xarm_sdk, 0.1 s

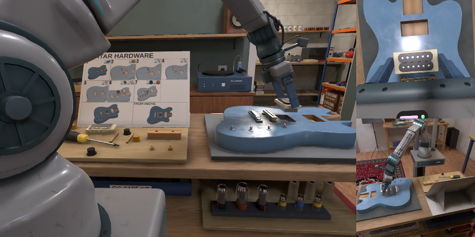R 568 -445 979, 0 -43 -90, -100 -1 0, 89. Camera -96 -152 1134, 95 7 -31, 7 -100 -2
arm.set_servo_cartesian([567.5, -444.7, 979.0, 180.0, -25.4, -89.6])
arm.set_gripper_position(684)

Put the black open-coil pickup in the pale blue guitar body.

arm.set_servo_cartesian([567.3, -444.3, 971.3, 179.7, -25.4, -89.7])
arm.set_gripper_position(649)
